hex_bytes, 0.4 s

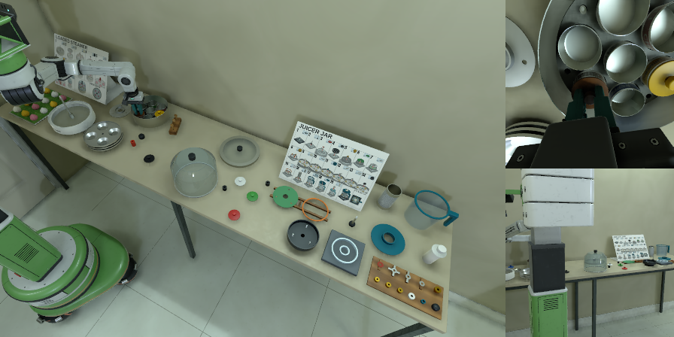R -596 1096 1241, 0 100 0, 100 0 4, 16. Base. Camera 1977, 3 79 62, 100 -4 0

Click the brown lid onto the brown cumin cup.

800800800800800800AA6800800800
